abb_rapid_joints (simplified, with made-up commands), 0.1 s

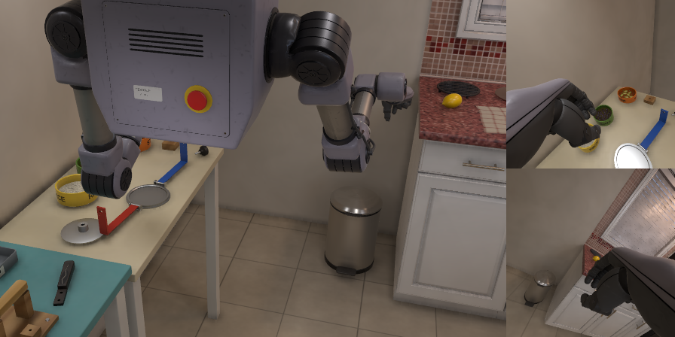R joints 30 9 74 2 -46 10, 709 -362 295, 37 -1 -93, 92 -17 36, 19, tips 15 30 124, 22 64 125, 5 64 125, -11 40 65, -27 38 59. L joints 3 2 126 -30 -91 58, 450 366 353, 33 -1 -94, -44 -89 -15, 19, tips 16 -30 123, 22 -63 124, 5 -64 124, -11 -40 65, -27 -38 59. Torso joints 741. Base. Camera -884 -343 932, 85 21 -48, 25 -97 2
T_ROB_R: MoveAbsJ [30.3,9.0,73.7,2.0,-46.1,10.4], v10, fine, tool0;
T_ROB_R: g_MoveTo 18.7;
T_ROB_R: Set_thumb [15.2,30.2,123.5];
T_ROB_R: Set_index [21.9,63.6,125.0];
T_ROB_R: Set_middle [5.0,64.2,124.7];
T_ROB_R: Set_ring [-11.3,40.1,65.0];
T_ROB_R: Set_little [-27.1,37.7,58.7];
T_ROB_L: MoveAbsJ [2.9,1.8,126.0,-30.3,-90.9,57.9], v10, fine, tool0;
T_ROB_L: g_MoveTo 18.5;
T_ROB_L: Set_thumb [15.7,-30.2,123.3];
T_ROB_L: Set_index [21.9,-63.0,124.5];
T_ROB_L: Set_middle [5.0,-64.4,124.1];
T_ROB_L: Set_ring [-11.3,-40.2,64.6];
T_ROB_L: Set_little [-27.1,-37.7,58.7];
Set_torso [740.6];
Set_base [0.0,0.0,0.0];

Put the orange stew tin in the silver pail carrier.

T_ROB_R: MoveAbsJ [30.3,9.0,73.8,2.1,-46.2,10.5], v10, fine, tool0;
T_ROB_R: g_MoveTo 23.5;
T_ROB_R: Set_thumb [15.2,27.2,124.5];
T_ROB_R: Set_index [22.1,66.7,125.3];
T_ROB_R: Set_middle [5.0,66.3,125.5];
T_ROB_R: Set_ring [-11.3,40.1,66.7];
T_ROB_R: Set_little [-27.1,37.7,59.4];
T_ROB_L: MoveAbsJ [2.9,1.8,125.9,-30.3,-90.9,58.0], v20, fine, tool0;
T_ROB_L: g_MoveTo 22.5;
T_ROB_L: Set_thumb [15.4,-28.5,123.9];
T_ROB_L: Set_index [21.9,-66.3,125.6];
T_ROB_L: Set_middle [5.0,-65.5,125.3];
T_ROB_L: Set_ring [-11.3,-40.2,66.4];
T_ROB_L: Set_little [-27.1,-37.7,59.5];
